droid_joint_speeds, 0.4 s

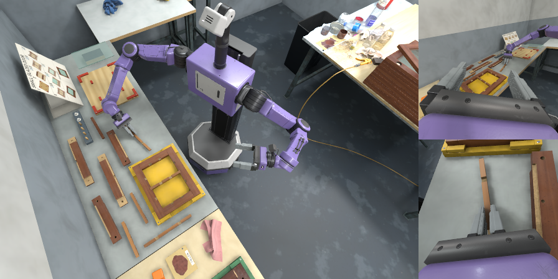R joints 95 63 59 84 129 66 -111, 531 -274 21, 5 71 -71, 100 -8 0, 13. L joints 139 121 66 120 -8 -79 128, 392 349 344, 47 -88 -7, -85 -43 -30, 94. Torso joints 695. Base. Camera 766 453 1179, -38 -26 -89, -61 79 3

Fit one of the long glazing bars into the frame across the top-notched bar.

[0.11, 0.04, 0.00, 0.07, -0.06, 0.06, 0.08, 1.00, 0.00, 0.00, 0.00, 0.00, 0.00, 0.00, 0.00, 0.00, 0.000, 0.000, 0.000, 0.000]
